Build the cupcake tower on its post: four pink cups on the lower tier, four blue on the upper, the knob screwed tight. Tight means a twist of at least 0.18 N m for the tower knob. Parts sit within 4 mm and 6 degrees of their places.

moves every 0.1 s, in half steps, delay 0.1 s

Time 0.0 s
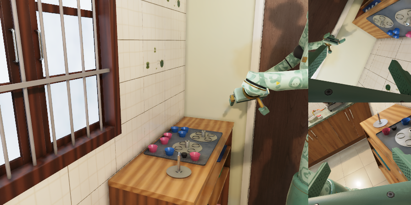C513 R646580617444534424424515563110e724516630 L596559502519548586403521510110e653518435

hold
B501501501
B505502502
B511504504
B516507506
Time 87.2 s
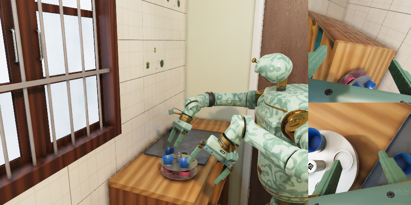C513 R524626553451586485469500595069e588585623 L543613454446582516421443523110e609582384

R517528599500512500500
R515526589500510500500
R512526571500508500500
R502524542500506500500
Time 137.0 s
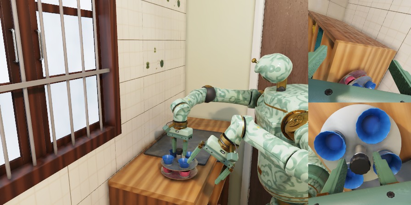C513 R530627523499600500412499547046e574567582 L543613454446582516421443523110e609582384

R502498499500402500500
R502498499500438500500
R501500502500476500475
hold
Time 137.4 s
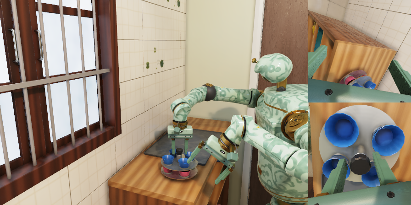C513 R530627523499600500400499501031e574565581 L543613454446582516421443523110e609582384

R500498500500508500500
R504500498500546500500
R502500499500588500500
R502502499500610500500
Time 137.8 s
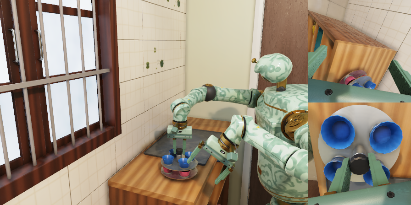C513 R530627523499600500405499532031e574566581 L543613454446582516421443523110e609582384

R502502499500614500500
R502502499500612500500e499520503
R502504499500612500500
R502504499500612500500
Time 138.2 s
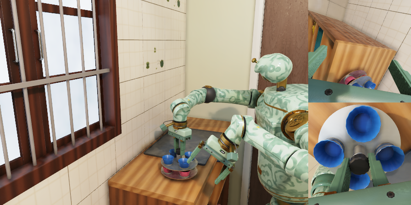C513 R530627523500600500459500591031e573569581 L543613454446582516421443523110e609582384

R502506499501612502500
R503506501501612502500
R503506501501612502500
R503506501500612500500
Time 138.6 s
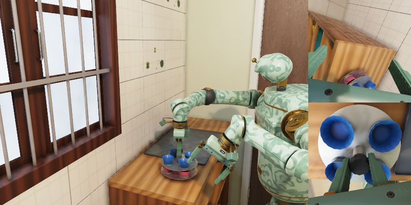C513 R530627523500600500538500592031e573572582 L543613454446582516421443523110e609582384

R503506501500612500500
R503506501501612502500e498528501
R503506501501610502500
R503506501498602501500
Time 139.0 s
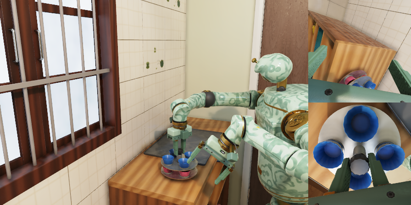C513 R530627523500600500593500536031e573576581 L543613454446582516421443523110e609582384

R503506501498590501500
R503506501500576500500
R503506501501564502500
R503506501501552502500
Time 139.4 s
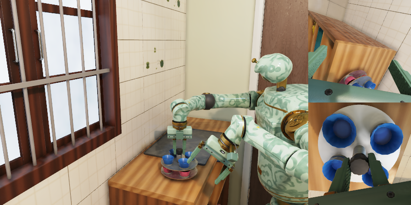C513 R530627523500600500597500476031e573578581 L543613454446582516421443523110e609582384

R503506501500540500500
R504506500500530500500
R504506500500522500500
R504506500501514502500
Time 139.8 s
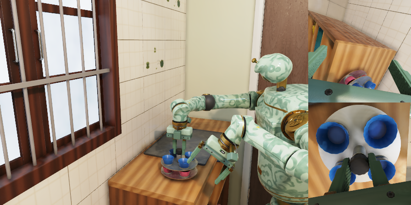C513 R530627523500600500591500459031e573579581 L543613454446582516421443523110e609582384

hold
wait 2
R504506500500504500500
R504506500500512500500
R504506500500520500500
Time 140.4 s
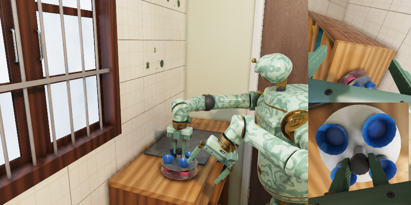C513 R530627523500600500589500455031e573580581 L543613454446582516421443523110e609582384

R504504498500516500500
hold
hold
hold
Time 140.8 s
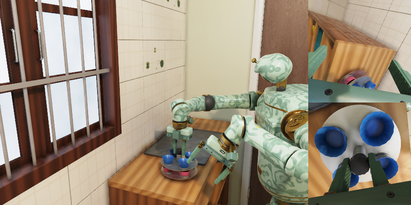C513 R530627523500600500586500448030e573580581 L543613454446582516421443523110e609582384

R502498499500500500500
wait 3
R502498499500500500522
hold
hold
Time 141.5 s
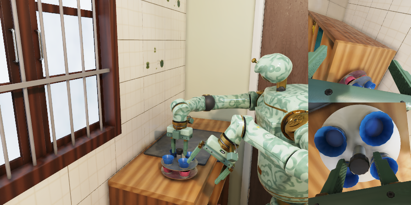C513 R530627523500600500586500448052e573580581 L543613454446582516421443523110e609582384

hold
R501494502
R502476499500502500500
R506456504499502503500
R513438516495502504503
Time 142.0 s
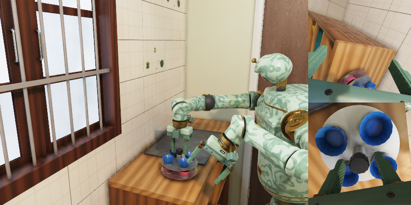C513 R530624523500600500585500448052e573577582 L543613454446582516421443523110e609582384

R521436537490500508500
R535446559484500513500
R549458577479500517500
R555464586475500519500
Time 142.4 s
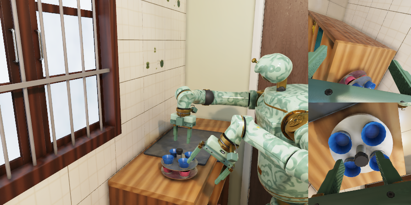C513 R536612532491599491585503447055e577576602 L543613454446582516421443523110e609582384

R555466586475498519504
R553468582476500516500
R547472572480500515500
R533478554485500511500
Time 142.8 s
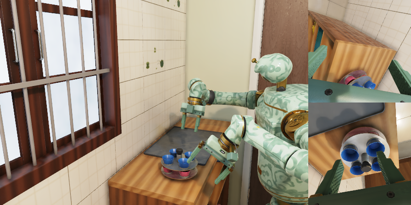C513 R547604550477594474584506446059e589583625 L543613454446582516421443523110e609582384

R522486532490498506500
R510494513
hold
hold
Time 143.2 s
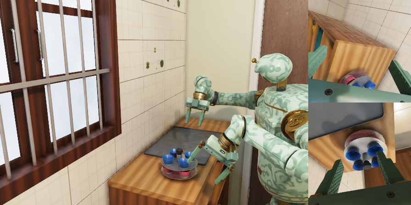C513 R550602556473591468585506447059e594585631 L543613454446582516421443523110e609582384

hold
hold
hold
hold
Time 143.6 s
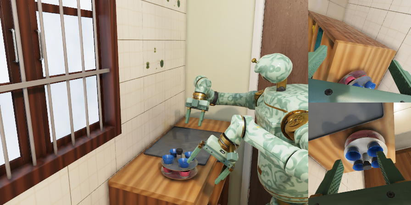C513 R550602556474591468585506447059e594585631 L543613454446582516421443523110e609582384

hold
hold
hold
hold
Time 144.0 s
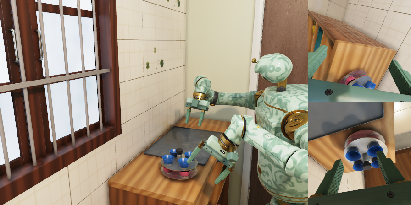C513 R550602556474591469585506447059e594585631 L543613454446582516421443523110e609582384

done
